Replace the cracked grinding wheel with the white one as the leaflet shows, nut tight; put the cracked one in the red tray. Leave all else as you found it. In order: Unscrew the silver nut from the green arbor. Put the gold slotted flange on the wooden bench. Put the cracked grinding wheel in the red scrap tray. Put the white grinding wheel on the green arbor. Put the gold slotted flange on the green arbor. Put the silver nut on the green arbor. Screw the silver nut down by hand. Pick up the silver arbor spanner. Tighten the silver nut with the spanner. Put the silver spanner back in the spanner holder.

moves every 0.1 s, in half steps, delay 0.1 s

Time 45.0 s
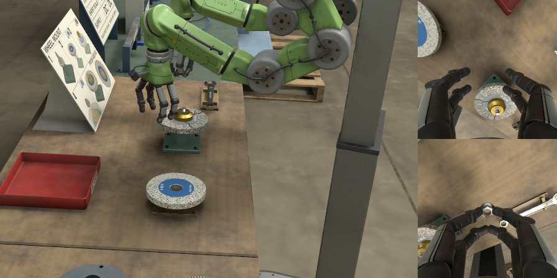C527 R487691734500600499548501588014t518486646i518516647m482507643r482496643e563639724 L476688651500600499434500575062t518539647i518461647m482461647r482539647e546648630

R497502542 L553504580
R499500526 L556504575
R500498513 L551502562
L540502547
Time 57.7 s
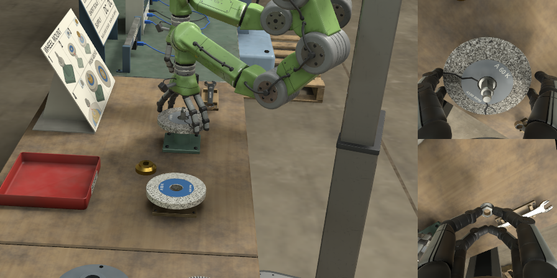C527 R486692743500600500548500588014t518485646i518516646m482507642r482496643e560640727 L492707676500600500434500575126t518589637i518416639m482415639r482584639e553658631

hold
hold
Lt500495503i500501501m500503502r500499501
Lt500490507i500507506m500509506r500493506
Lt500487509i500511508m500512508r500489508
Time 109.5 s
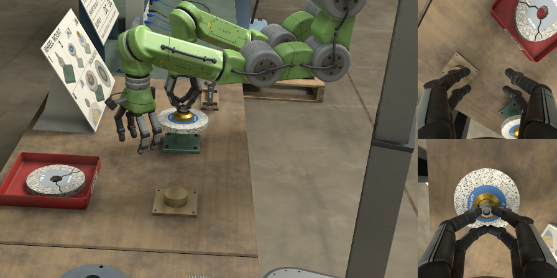C527 R491694680500600500401500483014t518484647i518515647m482506642r482494642e560654707 L466689606500600500434500575061t519539646i518461646m482461646r482539646e540640623

R513500500502564499500
hold
hold
hold
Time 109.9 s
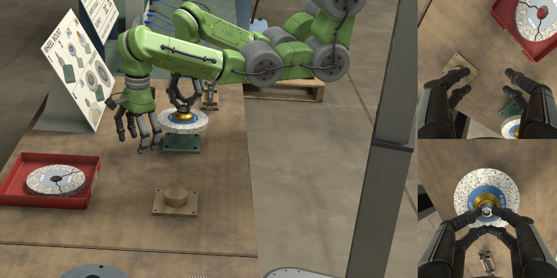C527 R493694680500600500402500522014t518484647i518515647m482506642r482494642e561656707 L466689606500600500434500575061t519539646i518461646m482461646r482539646e540640623

Rt500509496i500488495m500494497r500506497
Rt500499500i500499500m500499500r500501500
R503500500500498500500i500501500m500501500r500499500
R501500502500492500500t500498500i500502500m500502500r500498500
R500500503500474500500t500498500i500503500m500502500r500498500
R495498504500452500500t500497500i500503500m500503500r500497500
R491498502500422500500t500494500i500507500m500509502r500491502
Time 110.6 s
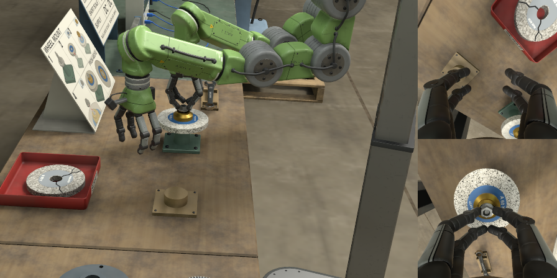C527 R493694680500600500401500513019t518482647i518517647m482508643r482492643e561656707 L466689606500600500434500575061t519539646i518461646m482461646r482539646e540640623

R487498500500400500500t500496500m500510503r500489503
R486498495500392500500t500498500i500503500m500510503r500490503
R488496491498390501500m500507502r500493502
R492496489498390501500
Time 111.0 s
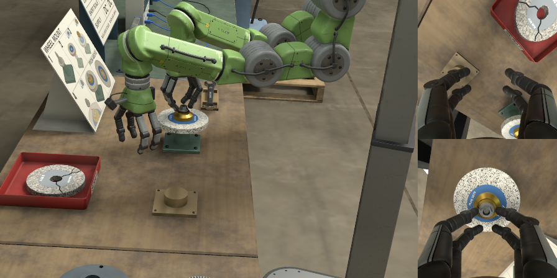C527 R490695679500600500416500446030t518477647i518523647m482517645r482482645e559652707 L466689606500600500434500575061t519539646i518461646m482461646r482539646e540640623

R495498486500390500500
R499498486500390500500
R502498486500390500500
R505498486500390500500m500501501
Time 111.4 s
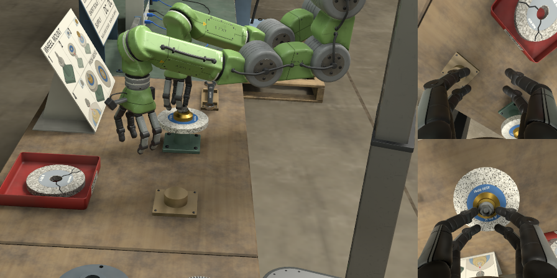C527 R488694676500600500484500401029t518477647i518522647m482521646r482479646e557649705 L466689606500600500434500575061t519539646i518461646m482461646r482539646e540640623

R509498486498388501500
R510498487498390501500m500501500r500499500
R513498488500390500500
R517498492500390500500
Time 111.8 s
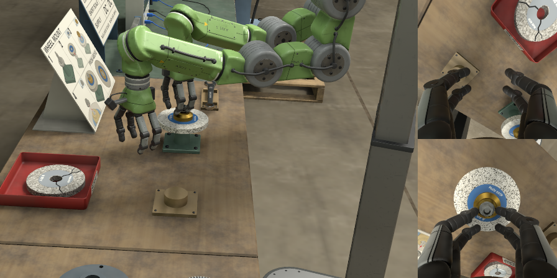C527 R489694673500600500563500423029t518477647i518522647m482522647r482479646e558647704 L466689606500600500434500575061t519539646i518461646m482461646r482539646e540640623

R519498496500390500500
R520500497500390500500
R520498500500390500500
R519498506500390500500
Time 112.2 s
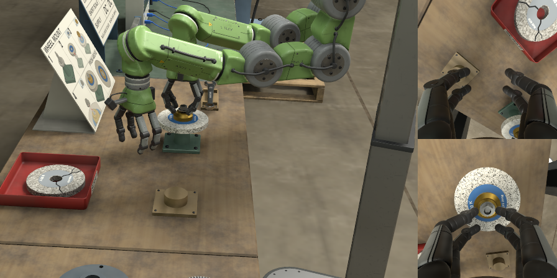C527 R492694671500600500600500495029t518477647i518522647m482522646r482478646e561645704 L466689606500600500434500575061t519539646i518461646m482461646r482539646e540640623

R519498508500390500500
R517498512499388498500
R514498515499388498500
R512500516500390500500
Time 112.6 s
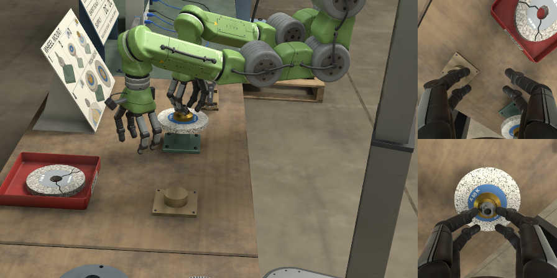C527 R495694672500600500570500572029t518477647i518522647m482522646r482478646e564644705 L466689606500600500434500575061t519539646i518461646m482461646r482539646e540640623

R508500517500390500500
R503498518500390500500
R500498517500398500500
R501500512500436500500
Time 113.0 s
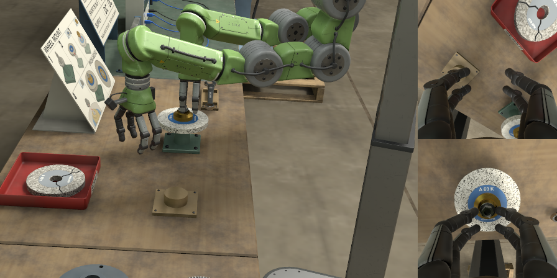C527 R497694676500600500493500600029t518477647i518522647m482522646r482478646e567641707 L466689606500600500434500575061t519539646i518461646m482461646r482539646e540640623

hold
Re501484502
R503498500500500500500e498482501 Le497502500
hold
